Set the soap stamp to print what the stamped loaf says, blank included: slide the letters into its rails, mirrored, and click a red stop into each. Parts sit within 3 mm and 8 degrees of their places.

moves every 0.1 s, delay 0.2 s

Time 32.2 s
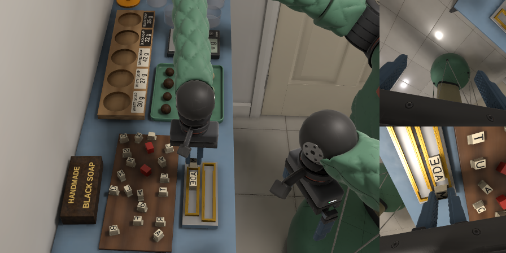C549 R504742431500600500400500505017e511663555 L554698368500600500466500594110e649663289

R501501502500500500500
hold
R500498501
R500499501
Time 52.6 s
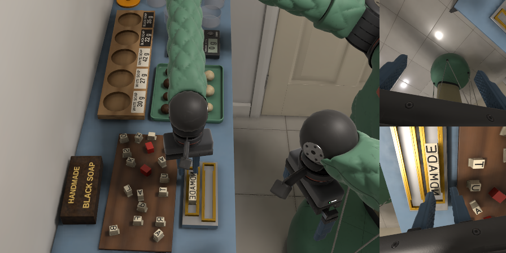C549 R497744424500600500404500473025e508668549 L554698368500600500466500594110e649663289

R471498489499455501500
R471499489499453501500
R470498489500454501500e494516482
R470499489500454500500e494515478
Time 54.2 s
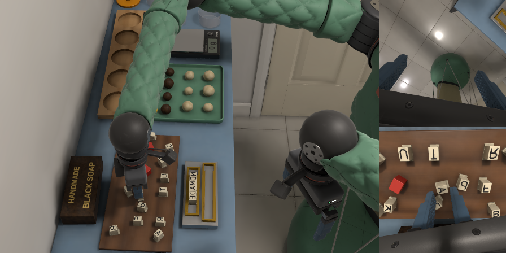C549 R469748413501600500515500401025e503682536 L554698368500600500466500594110e649663289

R501509502
R501505501
hold
hold
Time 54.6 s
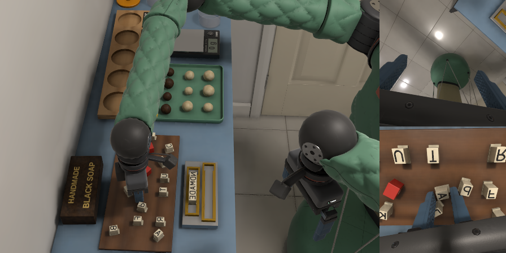C549 R470753414501600500515500401025e502684536 L553698368500600500466500594110e649663289

R500498501500500501475
hold
hold
hold
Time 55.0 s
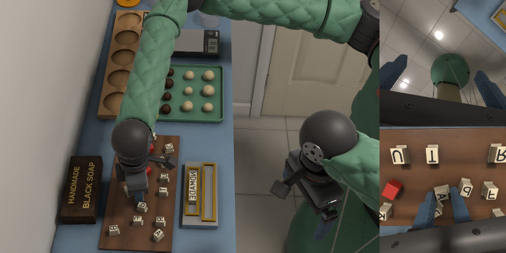C549 R469753413500600500516500401022e502684536 L554698368500600500466500594110e649663289

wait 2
R501486502
R502474502499501500500
R505469503499506500500
R509474506500513500500
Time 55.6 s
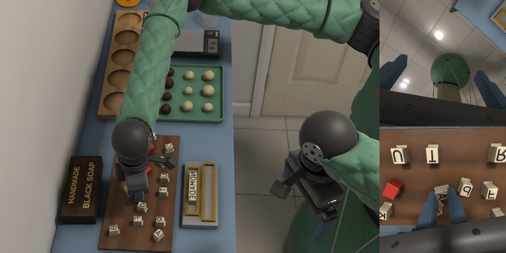C549 R469750414500600500515500401017e503682536 L553698368500600500466500594110e649663289

R515483510500523500500e503488504
R522490514500532499500e503489509
R527495516500539499500e503491511
R530497517500544499500e503492512
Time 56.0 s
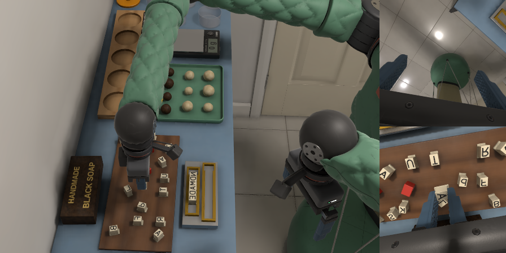C549 R473741415500600500496500400017e504677539 L554698368500600500466500594110e649663289

R531498518500546500500e504491513
R532499518500546500500e504491512
R531499518500546499500e505490512
R531499518500546499500e505489512
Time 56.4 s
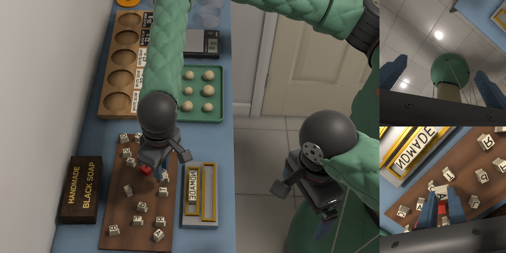C549 R487740422499600500433499426017e507670548 L554698368500600500466500594110e649663289

R529498516500543500500e505490510
R525499515500538500500e504492508
R519501511500528499500e502496505
R512503508500518499500e500500501
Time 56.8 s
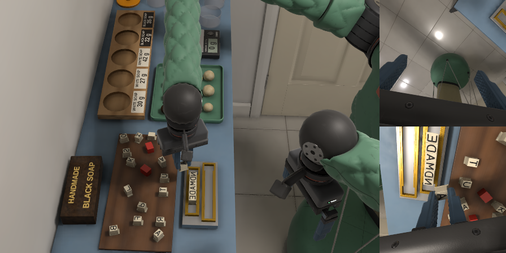C549 R500740429499600500402499481017e510664554 L554698368500600500466500594110e649663289

R506507504500509500500e498504497
R502508502
R501505501
hold
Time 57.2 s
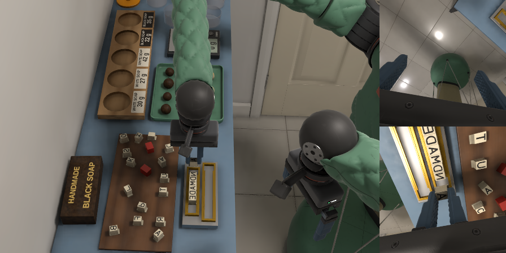C549 R504743431500600500400500505017e511664555 L554698368500600500466500594110e649663289

R501499501
hold
hold
R500501501
R500503501
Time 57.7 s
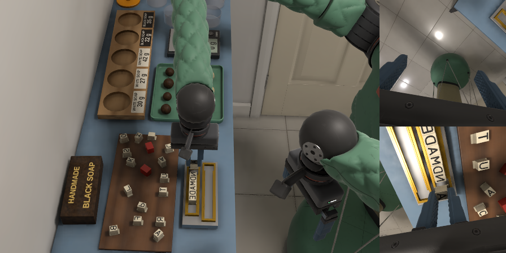C549 R504744431500600500400500505017e511664555 L554698368500600500466500594110e649663289

R501505501
R501505502
R501505502
R500504501
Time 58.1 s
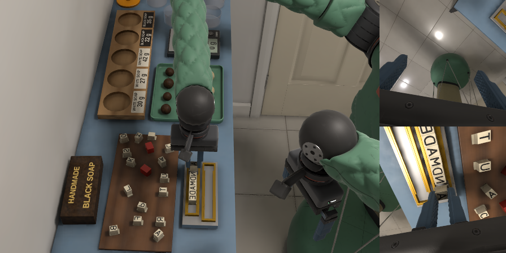C549 R504746431500600500400500505017e510665555 L553698368500600500466500594110e649663289

R500504501
R500505501
R501505501
R501504501
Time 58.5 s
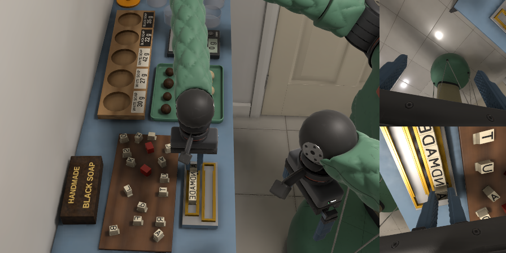C549 R504749431500600500400500505017e510667555 L554698368500600500466500594110e649663289

R501502501
R501501500
R501500497
R500500495
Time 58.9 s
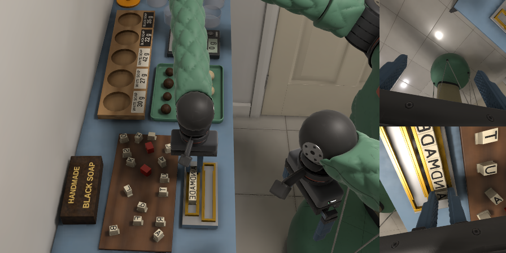C549 R504750431500600500400500505017e509667555 L554698368500600500466500594110e649663289

R500500495
R501500495
R501500495
R500500495
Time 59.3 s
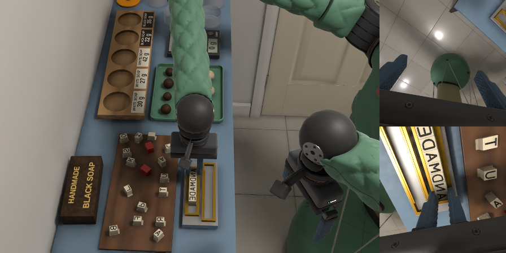C549 R504750429500600500400500505017e509667552 L554698368500600500466500594110e649663289

R500500495500500500511
R500500496
R501500499
R501500501499500500500
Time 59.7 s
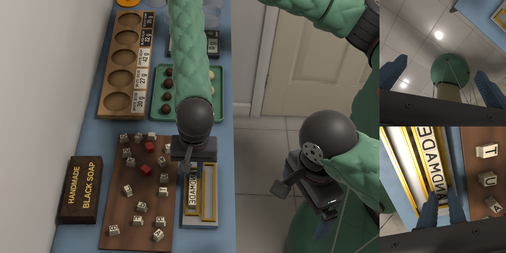C549 R504750426500600500400500505022e508667550 L554698368500600500466500594110e649663289

hold
hold
hold
hold
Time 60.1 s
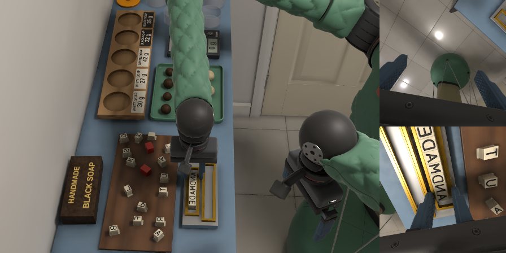C549 R504751426500600500400500505028e508668550 L554698368500600500466500594110e649663289

R500488501e501496496
R500479502
R497481505500496500500
R491489510500492500500
R483496516500485500500
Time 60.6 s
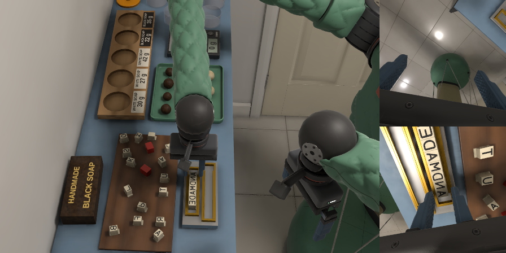C549 R503746426500600500400500504028e510665551 L554698368500600500466500594110e649663289

R476498522500479500500
R470499528500474500500e500514521
R466498531500471500500e501514523
R466498531500470500500e501514521
